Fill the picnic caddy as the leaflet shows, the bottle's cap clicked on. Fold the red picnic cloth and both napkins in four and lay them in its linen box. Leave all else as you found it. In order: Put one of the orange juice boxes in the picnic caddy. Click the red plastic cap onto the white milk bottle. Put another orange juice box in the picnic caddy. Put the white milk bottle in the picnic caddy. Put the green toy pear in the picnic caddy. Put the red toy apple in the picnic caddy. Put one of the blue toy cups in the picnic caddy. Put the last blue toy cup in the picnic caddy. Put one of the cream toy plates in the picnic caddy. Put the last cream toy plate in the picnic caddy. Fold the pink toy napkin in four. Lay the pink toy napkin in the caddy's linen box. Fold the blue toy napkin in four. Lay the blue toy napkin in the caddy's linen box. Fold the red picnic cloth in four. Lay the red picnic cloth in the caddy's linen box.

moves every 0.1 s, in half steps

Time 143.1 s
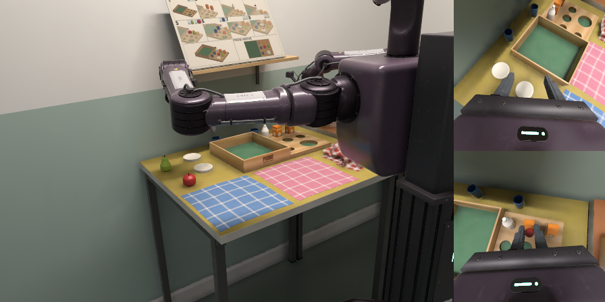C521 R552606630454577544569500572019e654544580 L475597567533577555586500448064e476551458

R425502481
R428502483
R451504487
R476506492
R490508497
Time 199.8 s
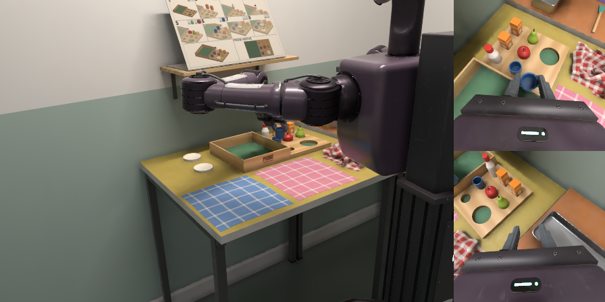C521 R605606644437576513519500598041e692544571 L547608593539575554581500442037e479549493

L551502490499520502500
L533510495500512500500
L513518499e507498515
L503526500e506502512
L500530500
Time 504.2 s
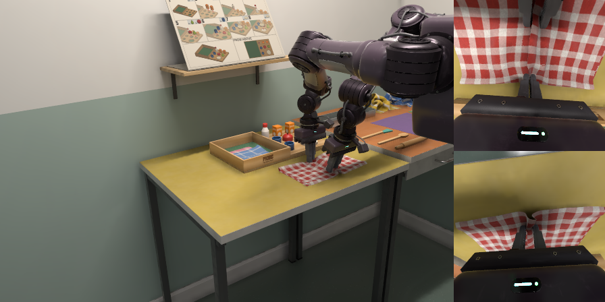C521 R581632544484594528414500450015e640517553 L569633566503600495414500449002e553528504

hold
R503504499500500500496
hold
hold
R501504498498500499494
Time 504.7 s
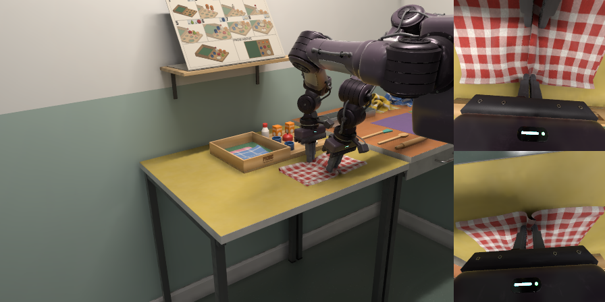C521 R581632544483594528414500450009e640517554 L569633566503600495414500449002e553528504

R501506498498500499494
R503506499500500500500
hold
hold
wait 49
R501498498 L499496497
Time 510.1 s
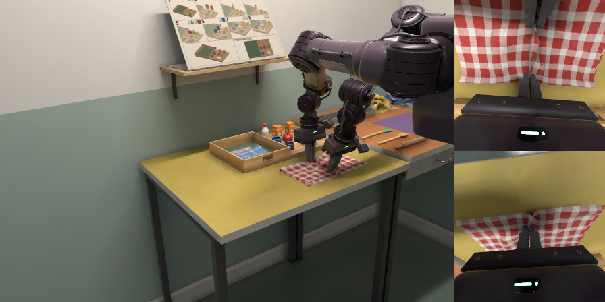C521 R581632544483594528414500450003e640517554 L569633566503600495414500449002e553528504

R500490500 L500490496
R500486500 L501486498500500500495
R502482497 L501484498
R502476497 L502476497
R501470498 L502468497
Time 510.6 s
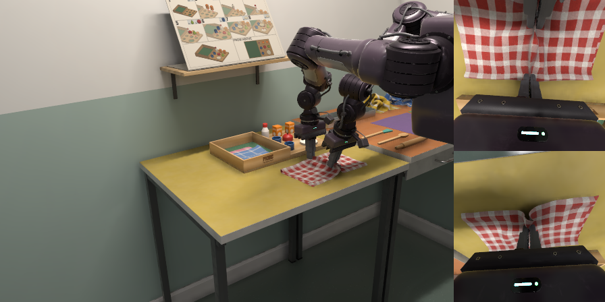C521 R581627544484595528414500450003e641514554 L569628566504600494414500450002e552525504

R501466498 L499464497
R501464498 L501466498
R501466498 L501466498
R501466498 L502466497
R503466499 L502466497
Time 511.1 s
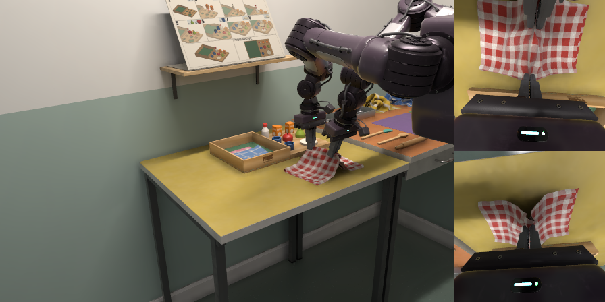C521 R581618544484595528414500450003e644508554 L569619566504600494414500450002e551519502

R501466498 L501464498
R501466498 L501466498
R501466498 L501466498
R501466498 L502466497
R503466499 L501466498
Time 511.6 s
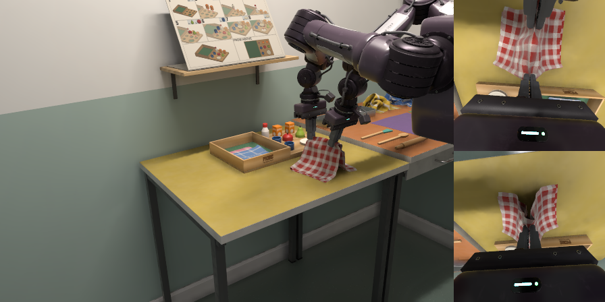C521 R581609544483595528414500450003e647503554 L568609566503600494414500449002e551514501

R503466499500498500500e511478498 L501466498500498500500
R503466499500496500500 L500464496500496500500
R503466499500494500500 L499464494500494500500
R503466499500494500500 L498468496500494500500
R504466500500494500500 L499466497500496500500
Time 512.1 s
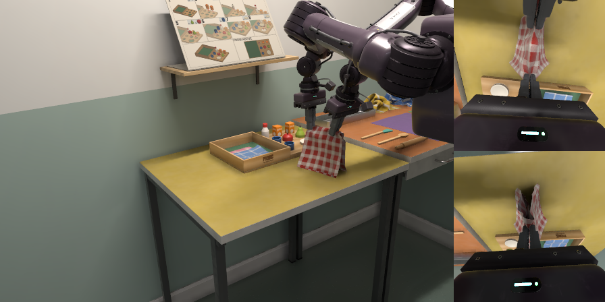C521 R581600545482595527416500446003e651497553 L568601566504600495416500446002e550509499

R504466500500494500500 L499466497498494499500
R503464499500496500500 L499466497500494500500
R503466499500494500500 L498466496500492500500
R503476502501484498500 L493476493500484500500e502482494
R505486508502474497500 L486486491501476498500e495482490
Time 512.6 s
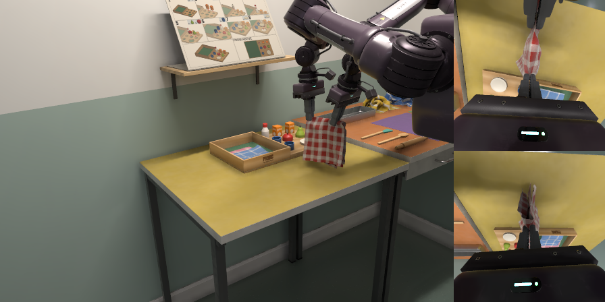C521 R582592545480595526421500439003e656493554 L567592565505600495421501439002e550504497

R504490509502470497500 L484490492502470497500e485494486
R504490509501470498500 L485490490502470497500
R502490508503470499500 L484490488503470499500
R501490510503470499500e519490503 L486490489503470499500
R501490510503470499500 L486490489501470498500
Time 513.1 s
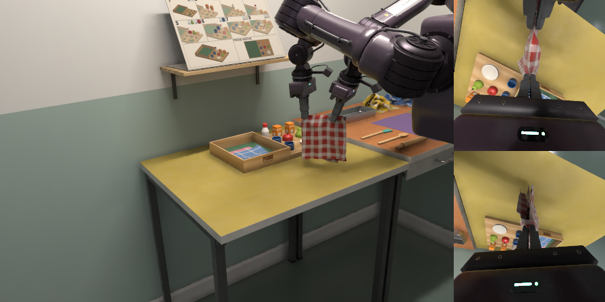C521 R582589549475594521444503417003e663490555 L562590563508600499444504417002e543503491

R502490511503472499500 L486490489501470498500
R501490513501470498500 L486490489503470499500e483498482
R500488512503470499500 L489490488503470499500e485490479
R500488512504470498500 L490488486503470499500e483492478
R498490511504470498500 L490488486503470499500
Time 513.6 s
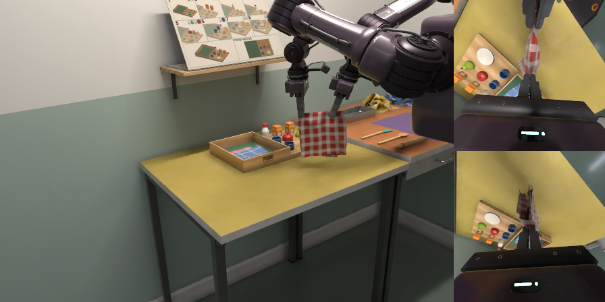C521 R582586552471594516470507405003e668489555 L558587560508600504470507405002e538502485

R497492512503472499500 L490492486504472498500
R496494514504472500500 L491496487506472499500
R497496512504470500500 L493496489504470500500
R497496512506470499500 L494496487504470500500
R497494512506472499500 L495496485506472499500
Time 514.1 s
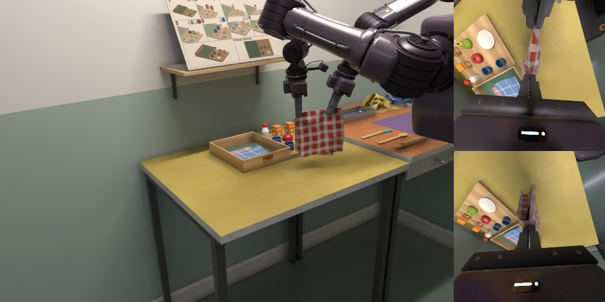C521 R581585556468594511498511401003e671488556 L556586557507599511498511401002e532503479

R495494511504472500500 L495494485506472499500
R493496512506472502500 L496494488504470500500
R494496513506472502500 L496496488506470502500
R494496513504470500500 L499496487506472502500
R493496512504470500500e497498498 L499496487504472500500
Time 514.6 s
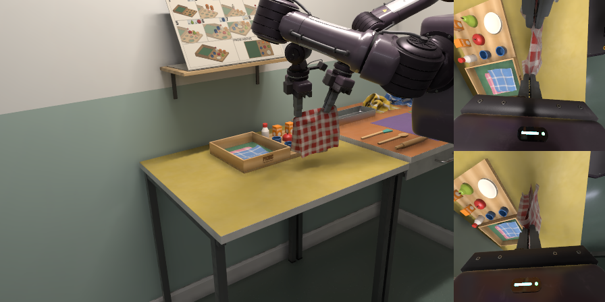C521 R579584560465594507523515404003e672488556 L554585554503598517523516404002e527505473

R493496512505472503500e495498497 L499496487503470502500
R493494512505474503500 L499496487503472502500
R496496507502484501500 L501496491503484502500
R500498500500494500500 L502498497
hold
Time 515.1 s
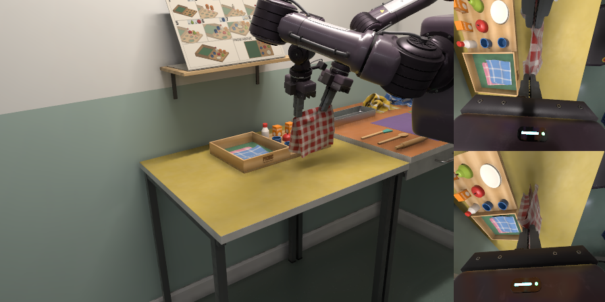C521 R577584562463593502541518411003e672488556 L554584552498598520540519411002e526505470

hold
hold
R497496505503488502500 L502498494502488501500e507484500
R492496509503478502500 L501496491503476502500e508478498
R494496506502484501500 L502494494503482502500e506486499
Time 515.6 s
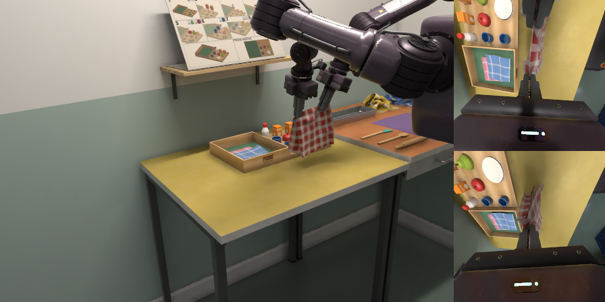C521 R575583564462593500549520415003e672488556 L554584551495598522549521416002e526503470

R499498502502494501500
hold
hold
hold
hold
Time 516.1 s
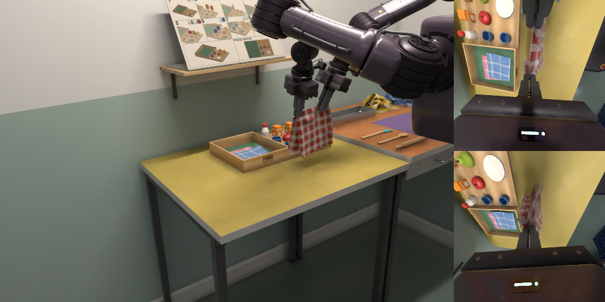C521 R575583564462592500550521416003e672488556 L553584551495598522550521416002e527502470

hold
hold
hold
hold
hold
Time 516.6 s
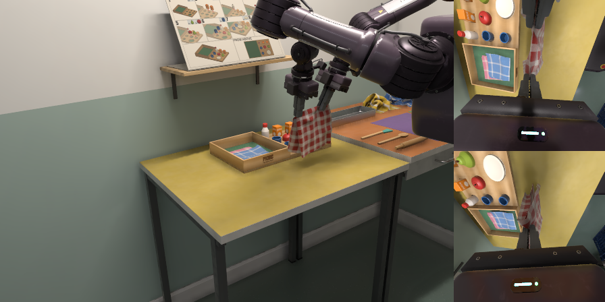C521 R575583564462592500550521416003e672488556 L553584551495598522550521416002e527502470

hold
hold
hold
hold
hold
